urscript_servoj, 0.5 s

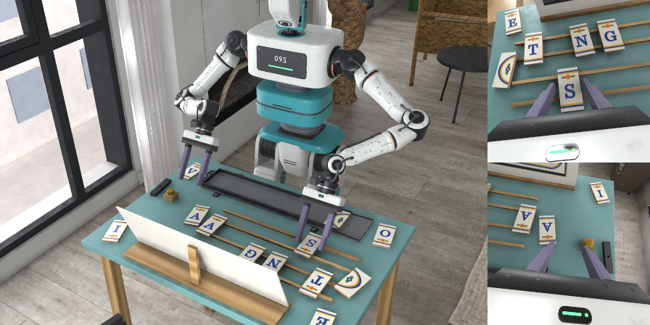R joints 33 33 -47 117 21 -91 53, 518 -163 86, 56 0 -83, 0 -100 0, 70. L joints 44 62 -66 103 40 -53 50, 552 332 26, 56 -1 -83, -1 -100 0, 70. Torso joints 397. Base. Camera 1787 922 1168, -71 -47 -52, -54 84 -4
servoj([0.5838, 0.5761, -0.8235, 2.0406, 0.3688, -1.5823, 0.9233]) # right
rq_move(115) # right
servoj([0.7680, 1.0747, -1.1467, 1.7965, 0.6999, -0.9241, 0.8669]) # left
rq_move(115) # left
set_torso([0.397])
set_base([0.000, 0.000, 0.0000])

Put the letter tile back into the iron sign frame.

servoj([0.7679, 1.0732, -1.1464, 1.7970, 0.6986, -0.9258, 0.8681]) # left
rq_move(165) # left
set_base([0.000, 0.000, -0.0002])
